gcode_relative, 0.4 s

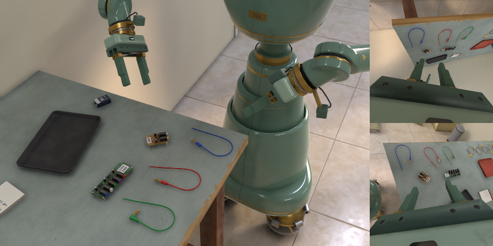R 542 -152 149, 43 58 -69, 88 -10 46, 68. L 517 173 169, 33 -68 -66, 91 5 40, 36. Camera 1235 505 824, -61 -44 -66, -56 83 -5

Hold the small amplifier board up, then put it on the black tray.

T1 G91 G1 X11.6 Y14.0 Z-6.9 A-3.5 B0.7 C3.9 S68.0
T2 G91 G1 X5.8 Y-4.5 Z-9.5 A2.0 B0.9 C-1.6 S35.9
